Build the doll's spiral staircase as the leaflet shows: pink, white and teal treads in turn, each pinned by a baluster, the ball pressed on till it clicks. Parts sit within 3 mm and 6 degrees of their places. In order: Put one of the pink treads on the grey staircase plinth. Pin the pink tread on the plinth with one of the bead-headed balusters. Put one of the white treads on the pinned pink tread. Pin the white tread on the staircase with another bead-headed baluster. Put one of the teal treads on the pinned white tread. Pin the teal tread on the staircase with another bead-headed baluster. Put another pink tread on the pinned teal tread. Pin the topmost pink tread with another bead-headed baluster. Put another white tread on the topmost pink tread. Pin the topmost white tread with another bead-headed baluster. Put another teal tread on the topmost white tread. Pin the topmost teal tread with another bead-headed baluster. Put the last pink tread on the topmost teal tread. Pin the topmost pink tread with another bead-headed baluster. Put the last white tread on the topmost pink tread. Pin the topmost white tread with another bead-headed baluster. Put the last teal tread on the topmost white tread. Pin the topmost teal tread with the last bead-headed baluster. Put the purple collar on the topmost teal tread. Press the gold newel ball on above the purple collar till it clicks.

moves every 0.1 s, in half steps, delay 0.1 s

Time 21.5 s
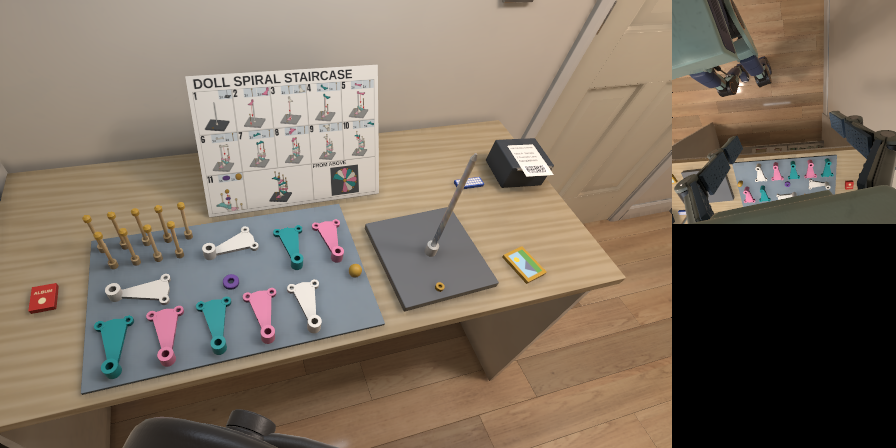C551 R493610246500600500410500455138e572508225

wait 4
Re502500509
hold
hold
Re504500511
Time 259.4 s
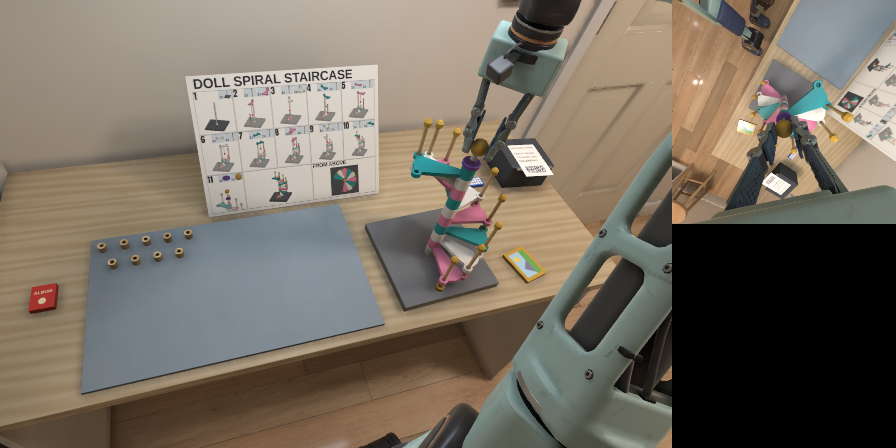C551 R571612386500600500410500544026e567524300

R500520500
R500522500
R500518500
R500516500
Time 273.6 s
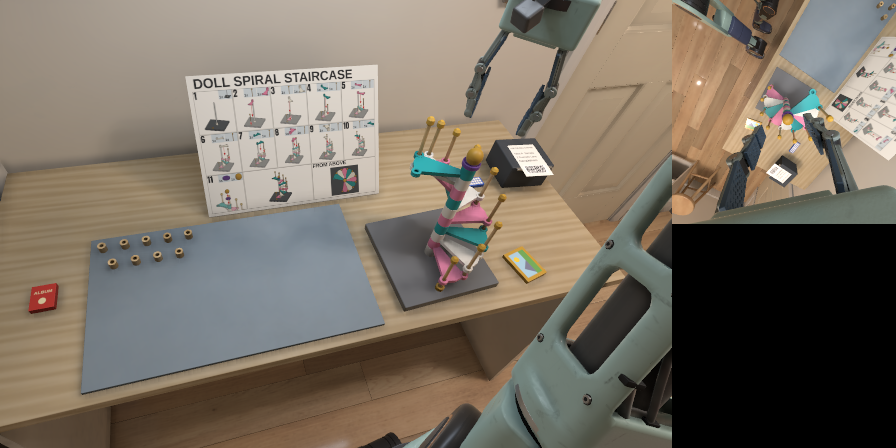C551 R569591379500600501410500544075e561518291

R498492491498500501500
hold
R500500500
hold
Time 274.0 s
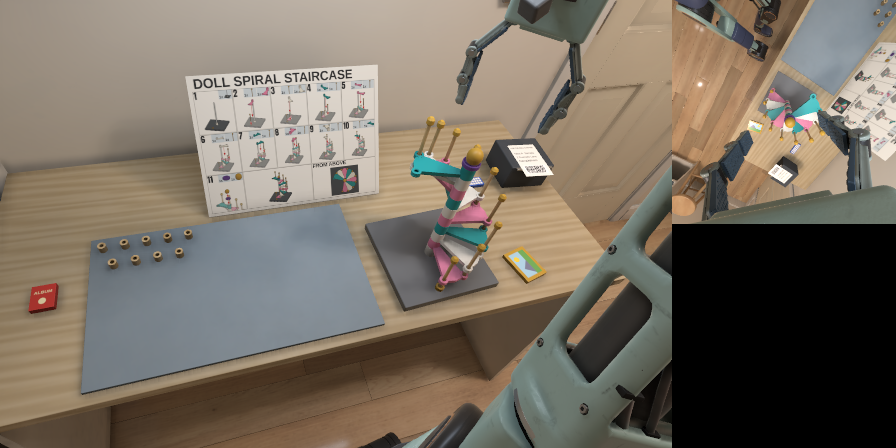C551 R568588376500600500410500544110e560516289

hold
hold
R500488500
R500472500500502500460
R497456503500506500460
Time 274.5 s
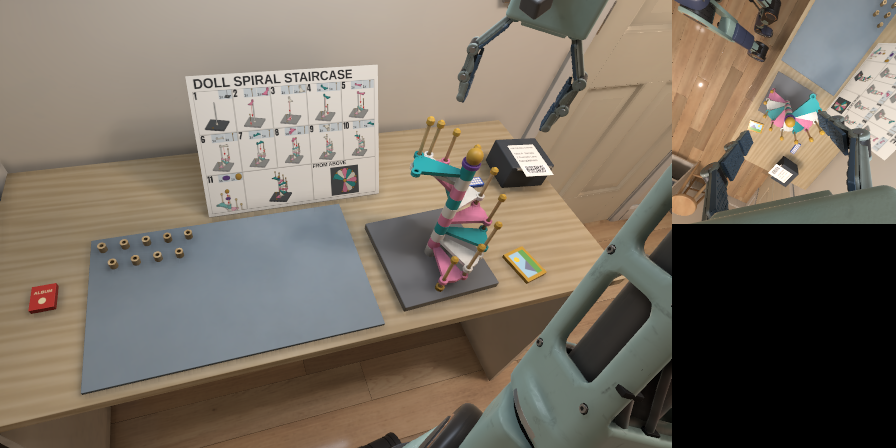C551 R568587376500600500410500544110e560517289

R494450507500512500460
R488472515500528500460
R477502523498546499464
R468528535498564499500
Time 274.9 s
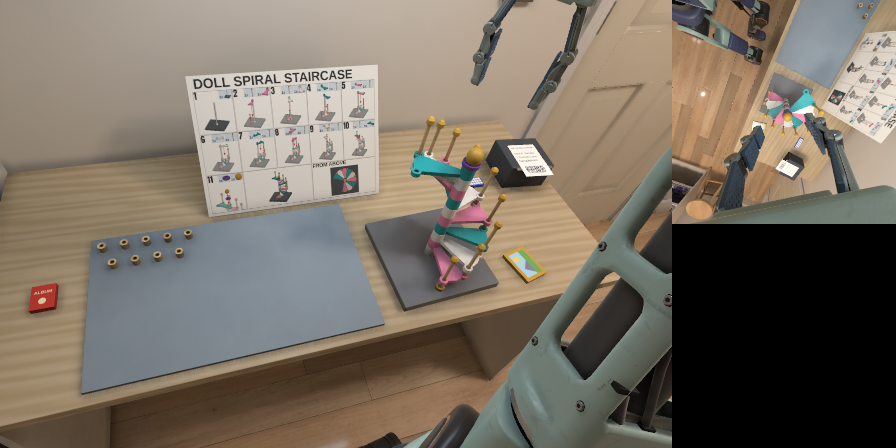C551 R566578378500600500419499558065e559517291

R460542541500578500500e495514536
R458548543501584498500e492516537
R458548543500586500500
R458548543502582501500
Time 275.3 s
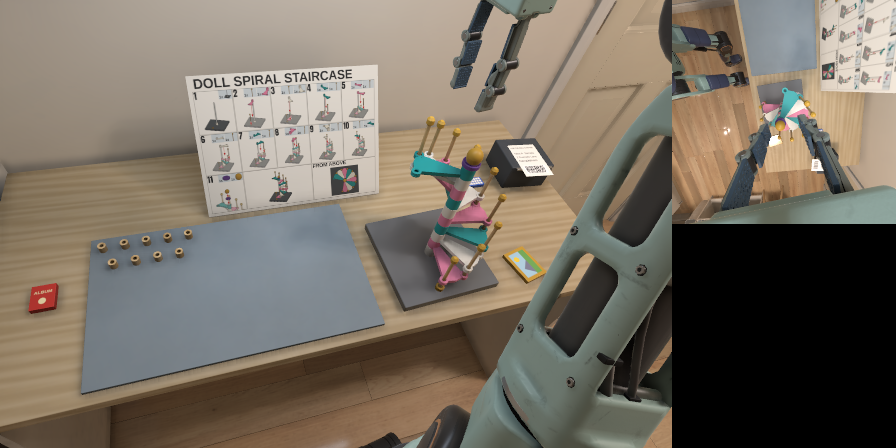C551 R558588387500600499465501594050e557520299

R463546540502578499500
R472544530502558501500
R483542518502534501500
R495530505500516500500
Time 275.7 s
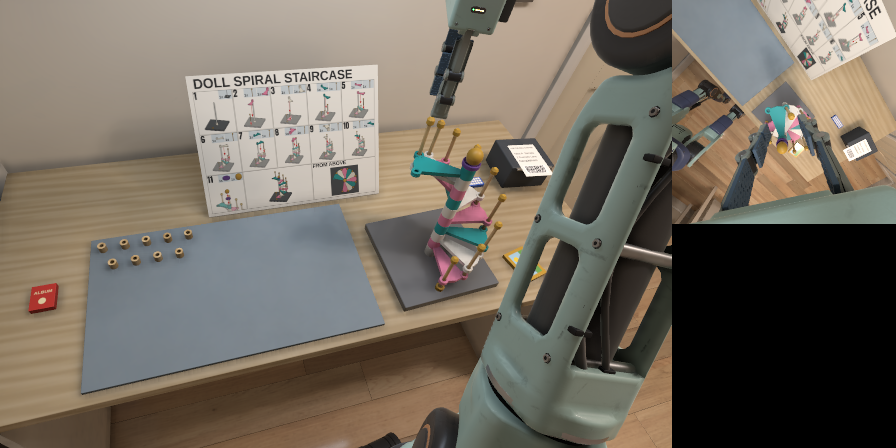C551 R550598395500600500514500599050e553524308

R498518501
R500508500
hold
hold
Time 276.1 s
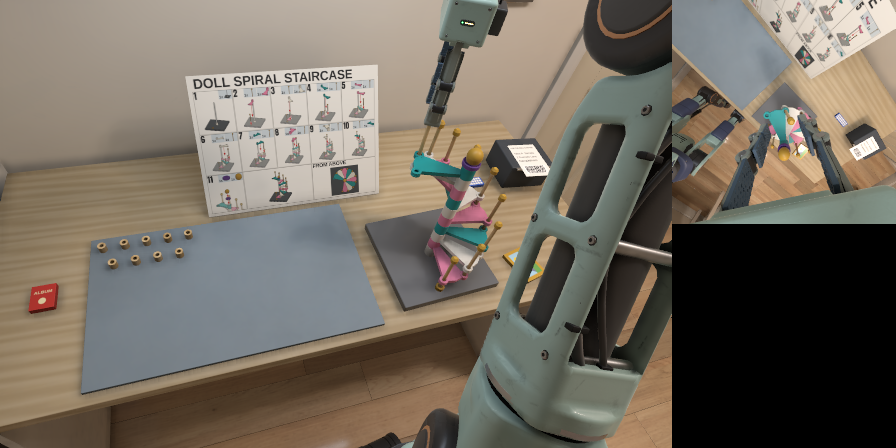C551 R550601396500600499519501598050e553525309

hold
hold
R500512500
R500524500
R501532498
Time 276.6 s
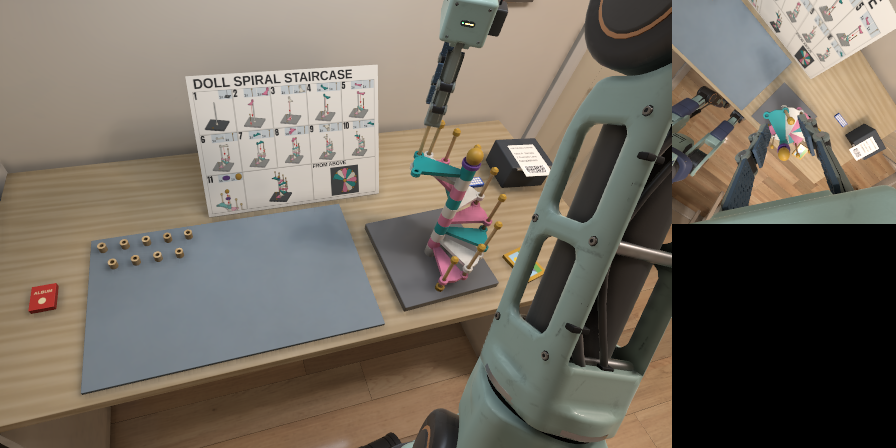C551 R550602396500600500519500598050e553525309

R502534499e510504501
R502528501
R499516502
R498506499
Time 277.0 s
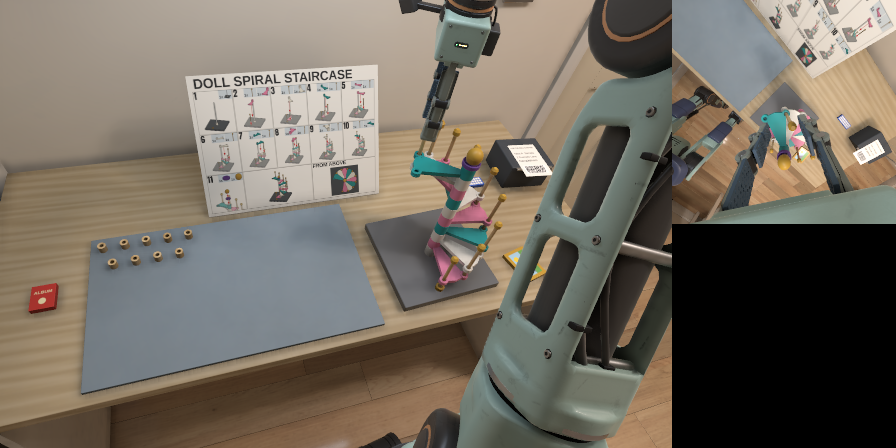C551 R550609395500600500519500598050e554526310

hold
hold
R500500500502500501486
R500500500
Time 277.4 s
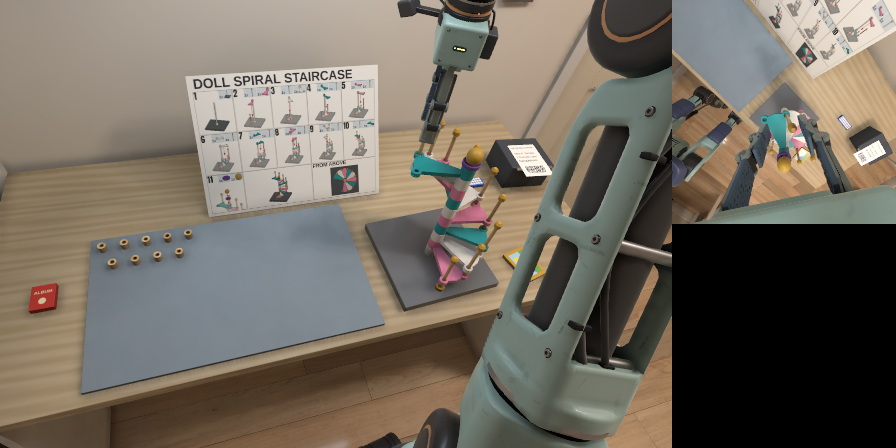C551 R550610396500600500519500598050e554526310

R500500500500500500500
hold
R500500500
R500498500500500500488
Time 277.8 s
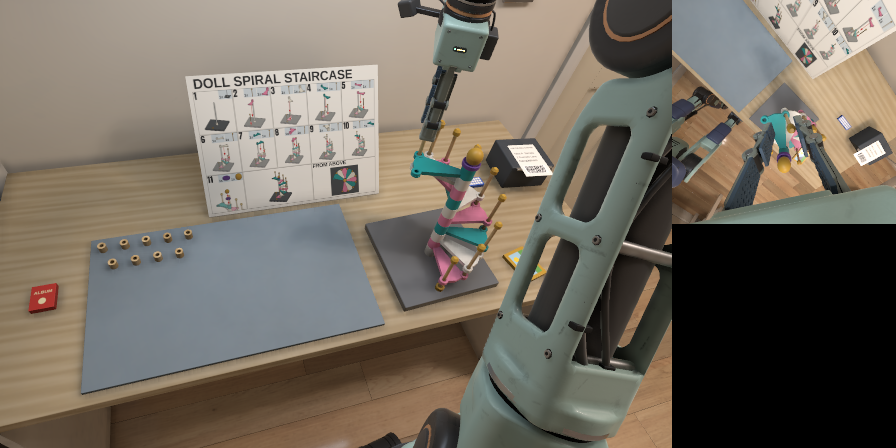C551 R550610396500600500519500598036e554526309

hold
hold
hold
R500500500500500500485
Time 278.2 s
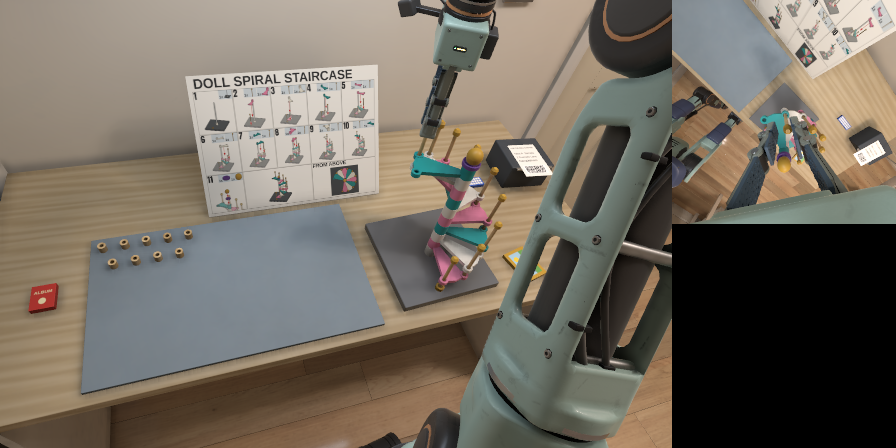C551 R550610396500600500519500598024e554526309

hold
hold
hold
hold
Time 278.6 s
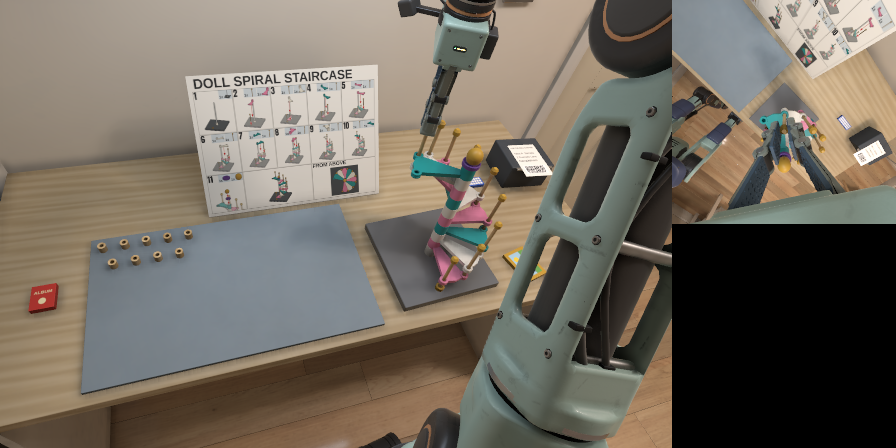C551 R550610396500600500519500598013e554526309

hold
hold
hold
R501500498
R499500498
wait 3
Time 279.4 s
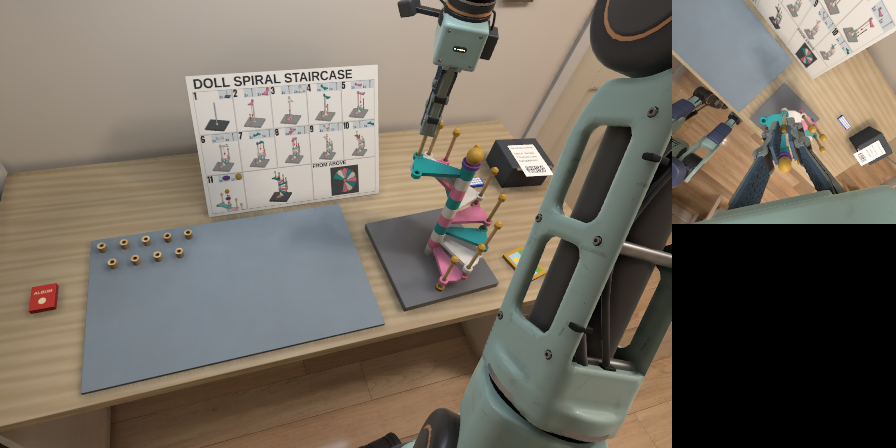C551 R550610395500600500519500598013e554526309

hold
hold
R500500500500500500515
hold
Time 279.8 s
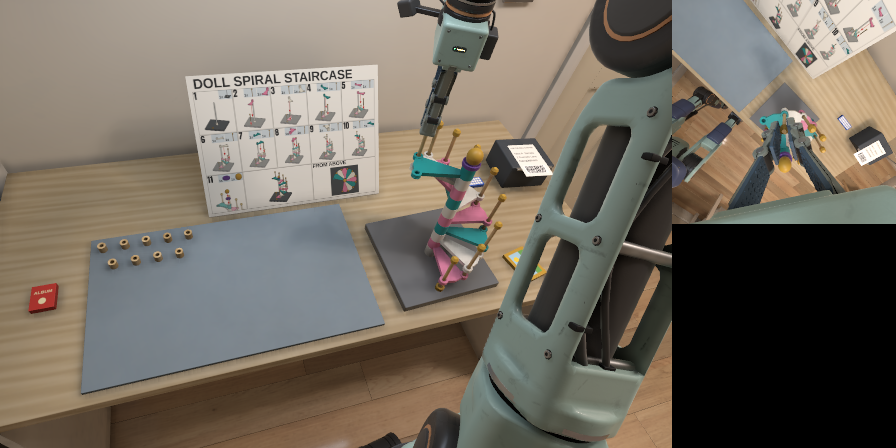C551 R550610395500600500519500598013e554526309

hold
hold
R500494500
R500480500
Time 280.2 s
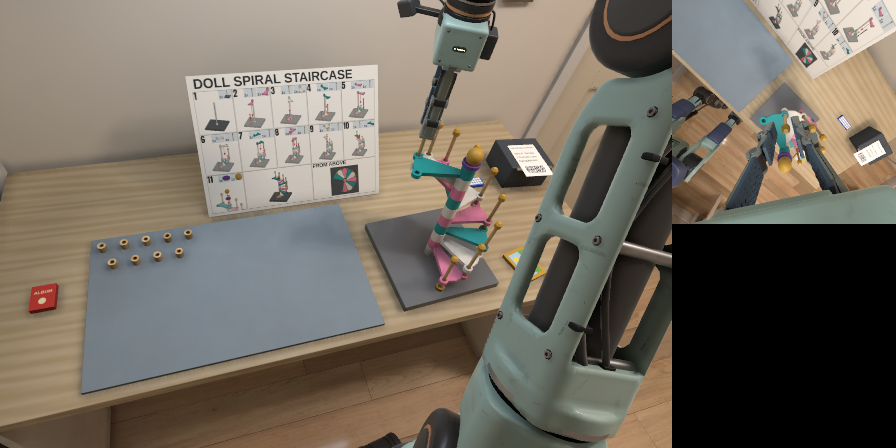C551 R550610395500600500519500598028e554526309

R502456499500500500540
R505430497500500500540
R514426485500500500540
R529446468500500500540
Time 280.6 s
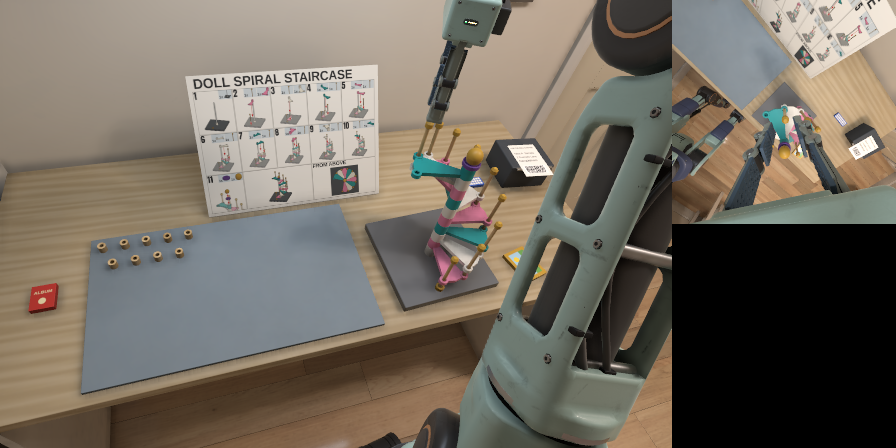C551 R551598395500600500518500598041e553524308

R545466454500500500540
R556474442498500499540
R557478440498500499536
R551482447e508480454
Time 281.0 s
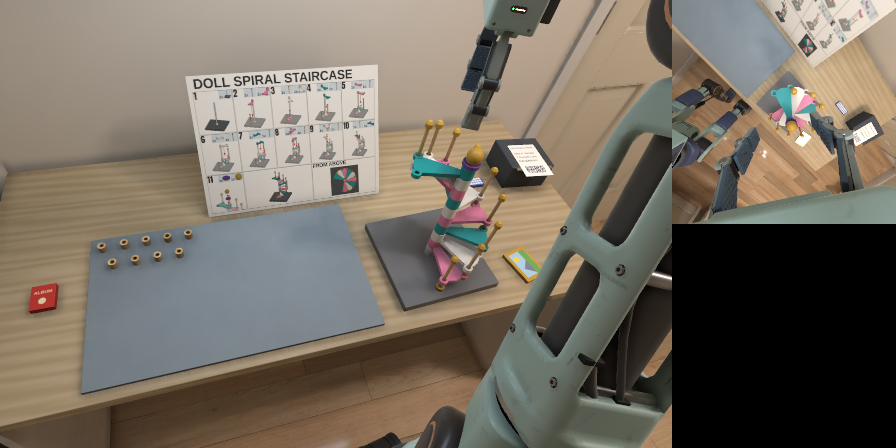C551 R561590384500600500518500598096e554519298

R539488461
R523494477
R511496490
hold
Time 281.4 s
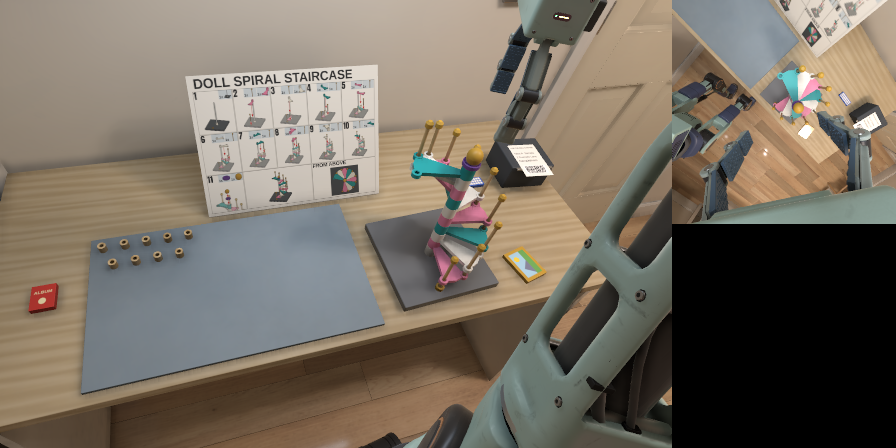C551 R568588376500600500518500598111e554515290

R502500499
hold
hold
hold
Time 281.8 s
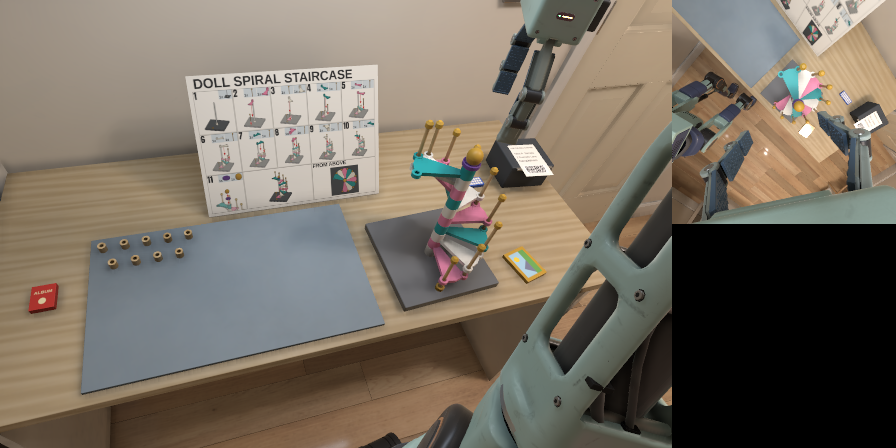C551 R568588376500600500518500598111e554515290

hold
hold
hold
hold
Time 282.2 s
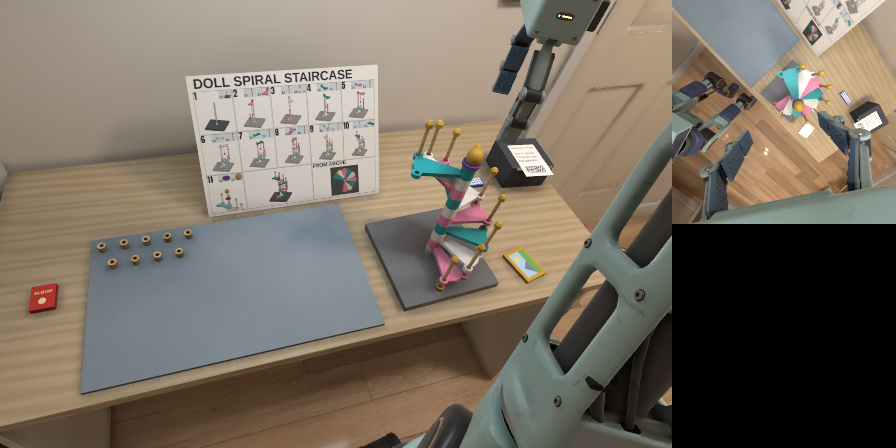C551 R568588376500600500518500598111e554515290

hold
hold
hold
hold
